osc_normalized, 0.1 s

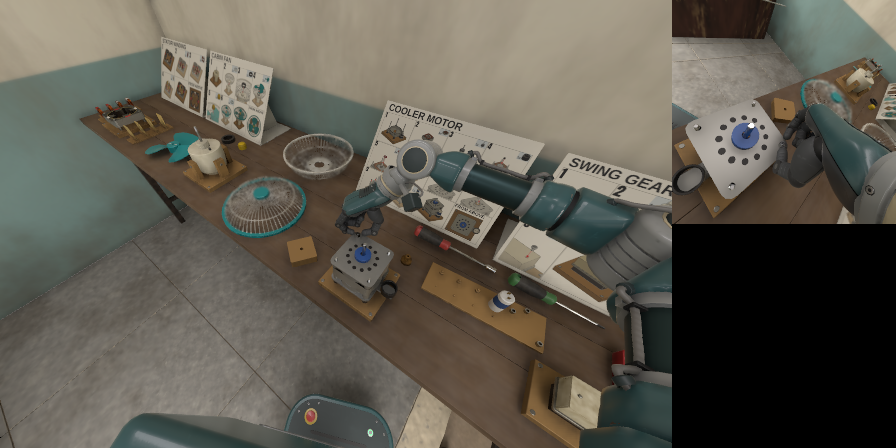R 477 32 119, -13 -4 -99, -6 100 -3, 6, tips 17 32 107, 18 62 108, 7 43 73, -10 39 64, -21 39 57. Base. Camera 130 12 564, 63 13 -76, 20 -98 0

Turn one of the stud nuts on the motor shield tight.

[-0.002, 0.005, 0.000, 0.041, 0.008, 0.324, 0.87, 0.000, 0.000, 0.000, 0.000, 0.000, 0.000, 0.000, 0.000, 0.000, 0.000, 0.000, 0.000, -0.003, 0.000, 0.010, 0.000, 0.000, 0.000]
